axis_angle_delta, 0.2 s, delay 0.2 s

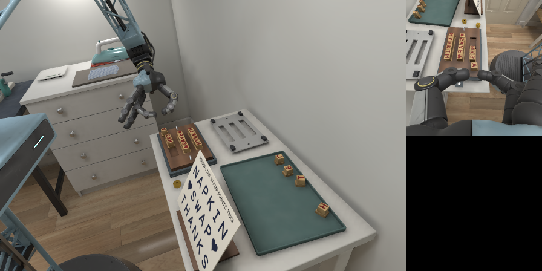R 451 363 88, 18 -75 -63, -98 -22 -2, 15, tips 0 -21 157, 30 122 159, 0 17 158, -30 118 163. Base. Camera 584 -400 502, 1 82 -57, 99 -9 -12

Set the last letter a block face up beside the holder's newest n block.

position: 0.5 -1.5 0.2; rotation: 0.96 0.27 0.00 29.6; gripper: 1.8; thumb: 0.0 0.0 0.0; index: 0.0 0.3 -0.2; middle: 0.0 0.3 0.2; ring: 0.0 0.7 -0.5
base: 0.0 0.0 0.0
